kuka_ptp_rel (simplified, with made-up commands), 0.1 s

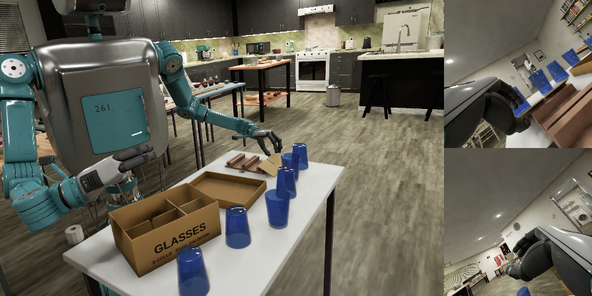R joints 31 12 -6 80 115 -65 -14, 523 -78 282, -26 97 0, 88 24 42, 30, tips 15 25 125, 21 69 125, 4 69 125. L joints -28 25 43 77 138 -49 -99, 293 560 43, 67 -12 -73, -74 -10 -66, 30, tips 15 -24 124, 21 -69 125, 4 -69 125. Torso joints 286. Base. Camera 1121 -294 498, -77 55 -33, 60 79 -8

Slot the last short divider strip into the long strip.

L: PTP_REL {A1 0.66, A2 0.10, A3 -0.35, A4 -0.42, A5 -0.27, A6 0.17, A7 -0.06}
L: GRIP(30.0)
